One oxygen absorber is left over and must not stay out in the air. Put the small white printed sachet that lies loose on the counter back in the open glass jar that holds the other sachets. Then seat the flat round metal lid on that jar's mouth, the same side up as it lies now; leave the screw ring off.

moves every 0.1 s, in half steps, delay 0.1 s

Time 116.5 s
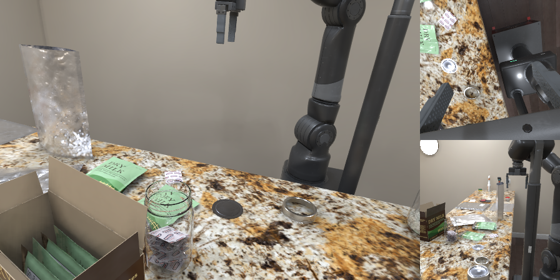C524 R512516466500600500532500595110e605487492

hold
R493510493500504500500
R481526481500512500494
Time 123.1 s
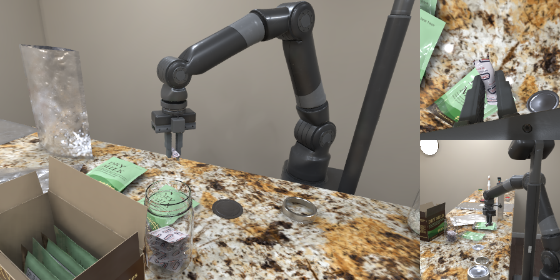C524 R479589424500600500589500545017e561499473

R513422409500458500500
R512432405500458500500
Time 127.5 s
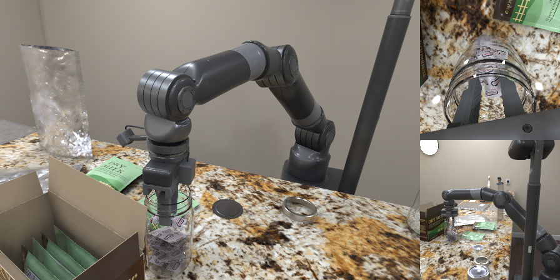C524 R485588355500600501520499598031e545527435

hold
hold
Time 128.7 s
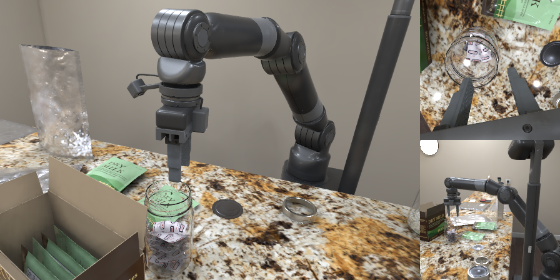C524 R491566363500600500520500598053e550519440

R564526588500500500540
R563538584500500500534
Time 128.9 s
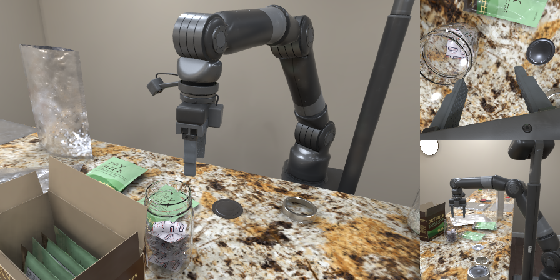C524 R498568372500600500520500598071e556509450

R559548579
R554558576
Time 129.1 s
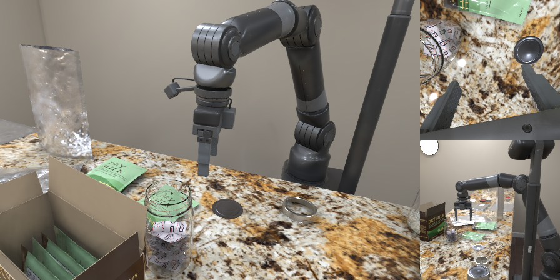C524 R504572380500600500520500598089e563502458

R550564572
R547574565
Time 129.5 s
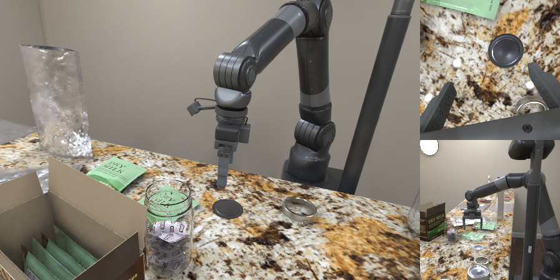C524 R515588395500600500520500598101e574495469

R525592534
R515578520
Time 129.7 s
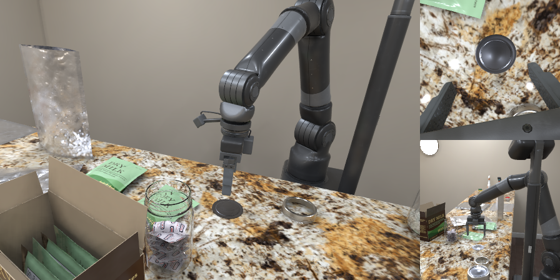C524 R518598399500600500520500598101e574495469

R507554509
R502528502
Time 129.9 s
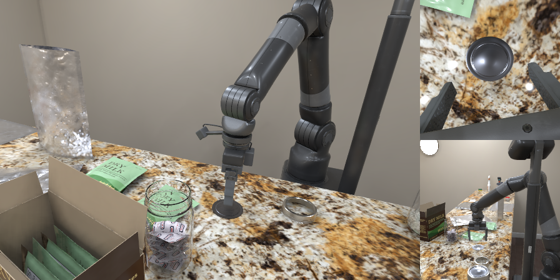C524 R519603400500600500520500598101e573495469

hold
hold
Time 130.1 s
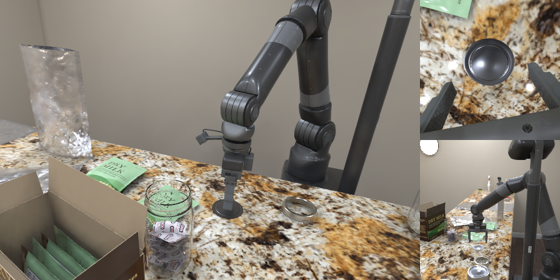C524 R519605400500600500520500598101e572495468

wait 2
R498518500
R496538501
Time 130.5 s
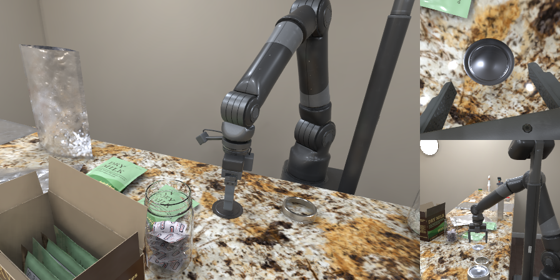C524 R519605400500600500520500598101e572495468

R494546501
R496538499500500500460
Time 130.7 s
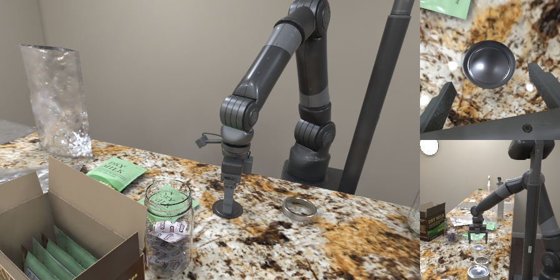C524 R519609400500600500520500598101e571496467

R498528500500500500460
R500518500500500500460
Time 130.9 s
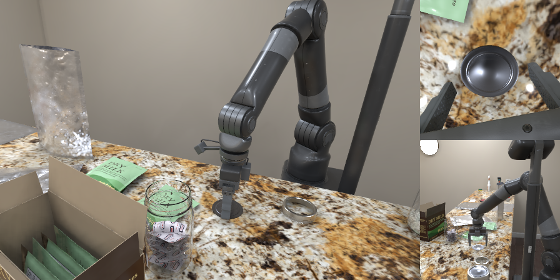C524 R518613400500600500520500598101e568497466

R500508500500500500460
R500504500500500500460
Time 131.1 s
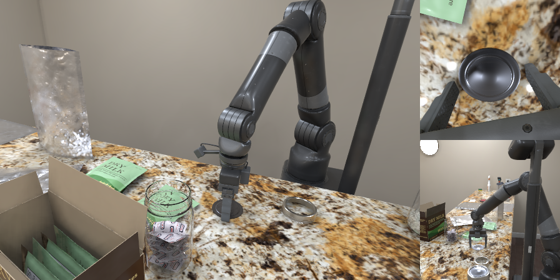C524 R518615400500600500520500598084e567498465

R500502502500500500460
R500502502500500500490
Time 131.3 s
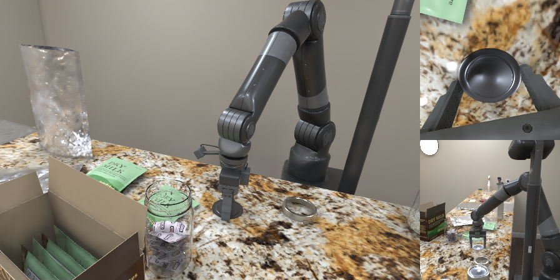C524 R518615400500600500520500598080e567498465

R500502502500500500490
R500502502500500500490
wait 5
R498480498
R497454495
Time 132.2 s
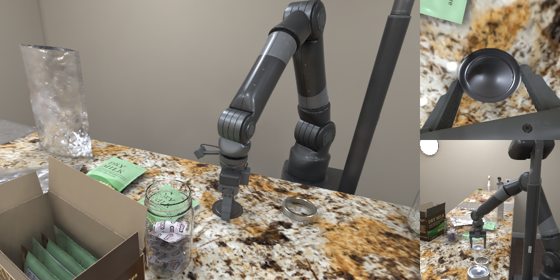C524 R518615400500600500520500598080e567498465

R492420487
R485400480
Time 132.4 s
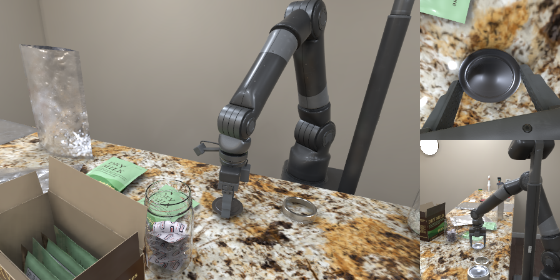C524 R517610399500600500520500598080e570496467

R478390469
R473390460
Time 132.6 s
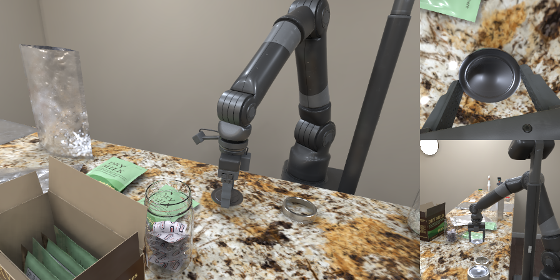C524 R516602398500600500520500598080e571496468

R467396449
R458404439
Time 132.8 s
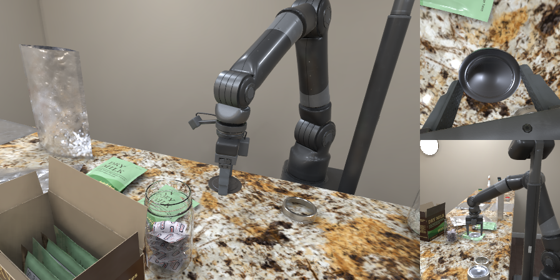C524 R514591394500600500520500598080e572496468

R451414430
R447424422
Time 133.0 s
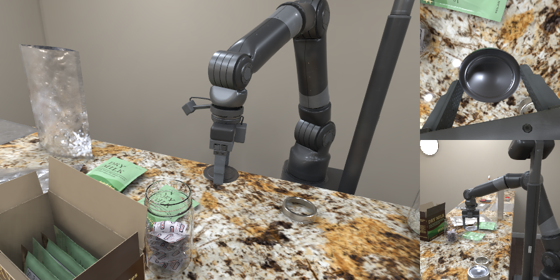C524 R510580388500600500520500598080e569497465

R442438413
R434454408
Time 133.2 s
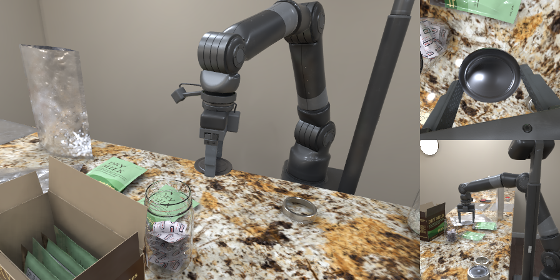C524 R504572381500600500520500598080e565501460

R431472403
R433486403
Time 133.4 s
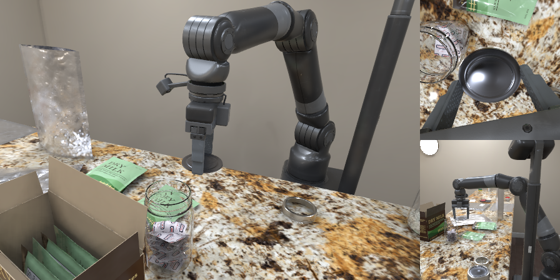C524 R498567372500600500520500598080e558507452

R447502420
R462510444
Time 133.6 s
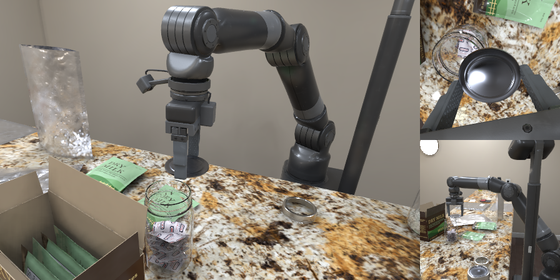C524 R491565363501600500520500598080e551517442

R478508471
hold
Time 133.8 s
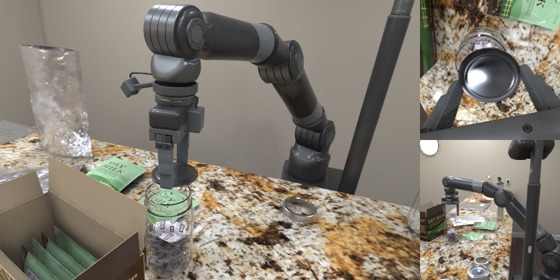C524 R487566357500600500520500598080e547526434

hold
hold
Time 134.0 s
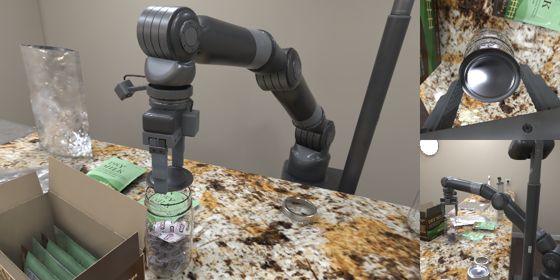C524 R486566355500600500519500598080e546529432

R498518500
R496532499
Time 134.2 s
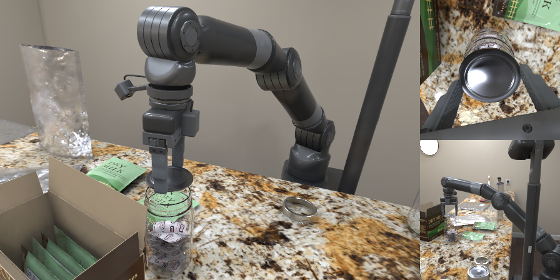C524 R486567355500600500520500598080e546528433

R496534499
R500522502
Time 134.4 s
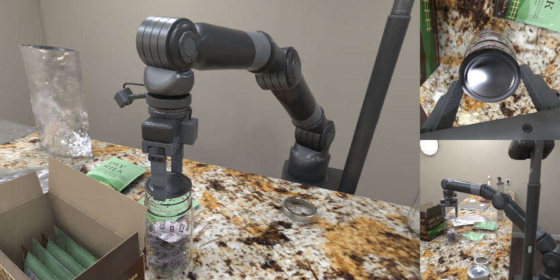C524 R485571355500600500520500598080e546528433

R500516500
R500512500
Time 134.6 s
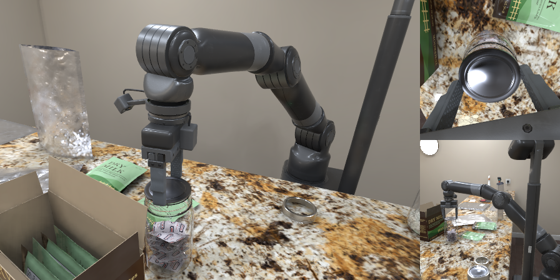C524 R485572355500600500520500598080e546528434

R500512498
R500512500
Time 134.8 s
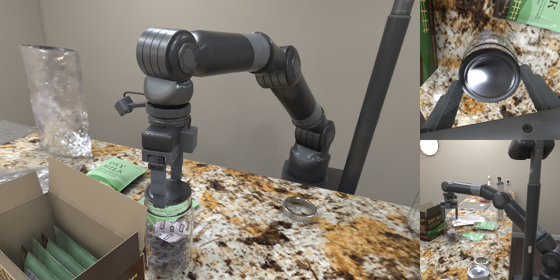C524 R485573355500600500520500598080e546527434

R500512500
hold
hold
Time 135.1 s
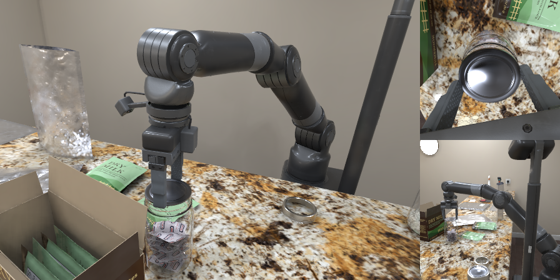C524 R485573355500600500520500598080e546527434

R500500500
hold
hold
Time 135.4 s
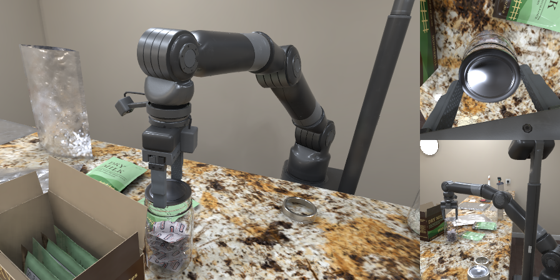C524 R485573355500600500520500598080e546527434

hold
R500500500500500500516
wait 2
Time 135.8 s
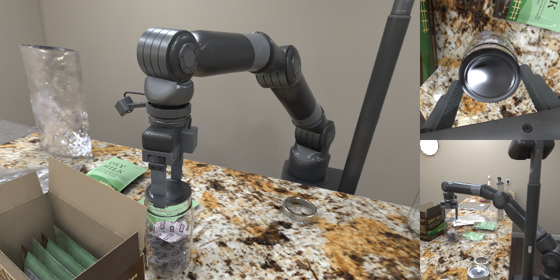C524 R485573355500600500520500598080e546527434

hold
hold
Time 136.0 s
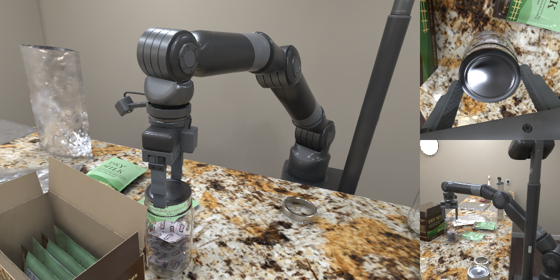C524 R485573355500600500520500598086e546527434

hold
hold
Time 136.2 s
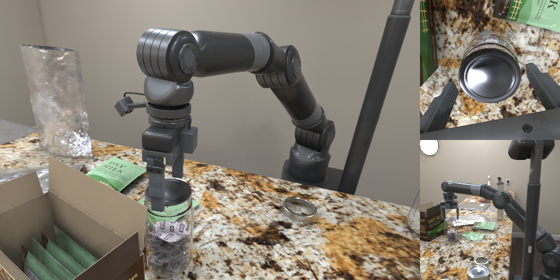C524 R485573355500600500520500598096e546527434

hold
R502492500
R503474505
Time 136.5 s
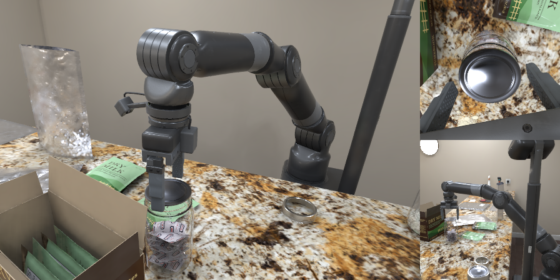C524 R485573355500600500520500598096e546527434

R508450511
R519426525
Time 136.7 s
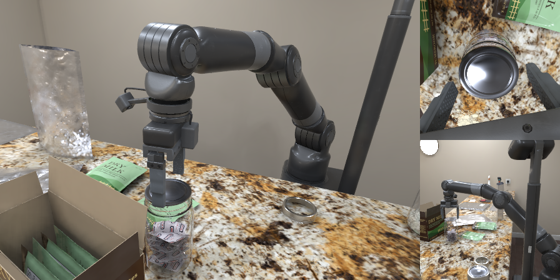C524 R486570356500600500520500598096e546527434

R529418535
R529432535
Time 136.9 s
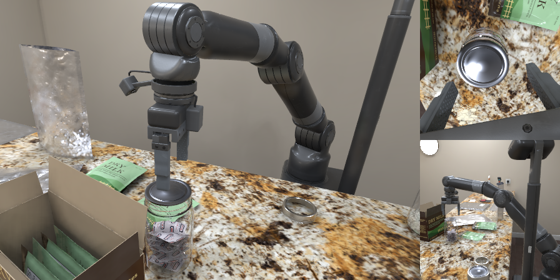C524 R488562358500600500520500598096e548525435

R523460525
R512482514
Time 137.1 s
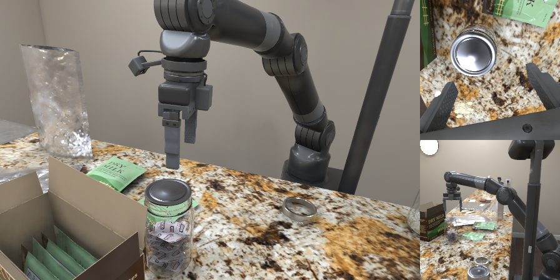C524 R491556362500600500520500598096e551518440

hold
hold
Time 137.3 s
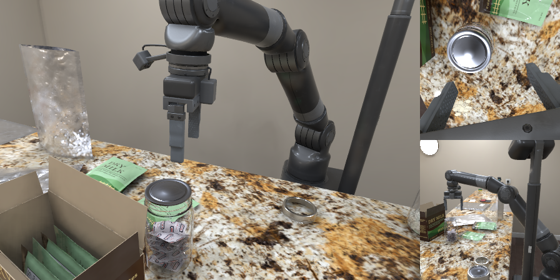C524 R492555362500600500520500598096e552518440

hold
hold
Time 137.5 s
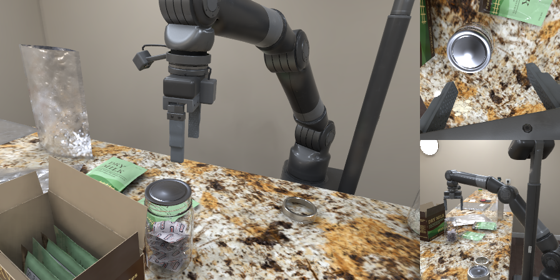C524 R492555362500600500520500598096e552518440

hold
hold
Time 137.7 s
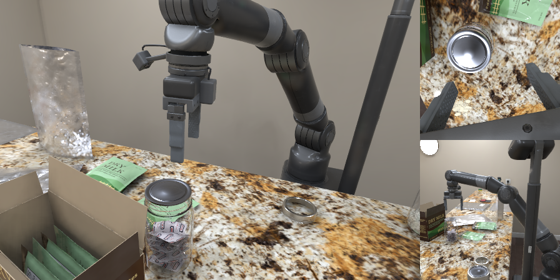C524 R492555362500600500520500598096e552518440

hold
hold
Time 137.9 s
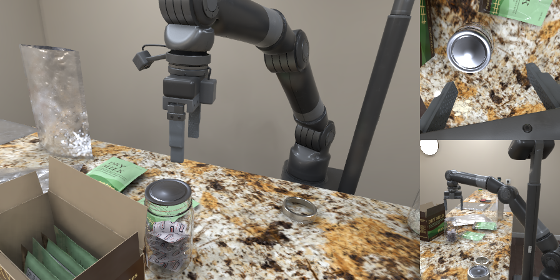C524 R492555362500600500520500598096e552518440

hold
hold
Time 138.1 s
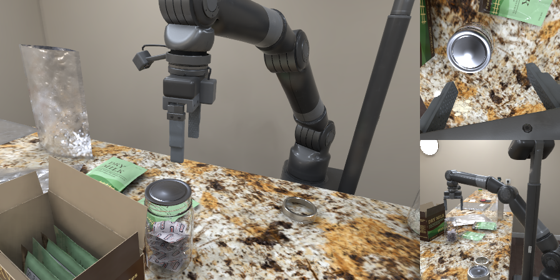C524 R492555362500600500520500598096e552518440

done
